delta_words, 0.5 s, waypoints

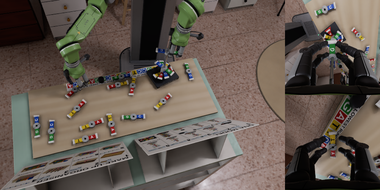R -252 1011 635, -3 100 -3, 78 0 -63, 32, tips 18 -24 146, 18 24 146, -18 24 147, -18 -24 147. L 192 850 713, -7 100 4, -13 3 -99, 18, tips 18 16 146, 18 -18 146, -18 -17 146, -18 18 146. Base. Camera 1063, 5 87 50, 100 -6 0

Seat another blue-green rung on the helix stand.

R right 0 open 1t500500500i500500500m500500500r500500500 L down 89 tipleft 1 close 14t500485494i500522491m500522491r500479492 B500500500
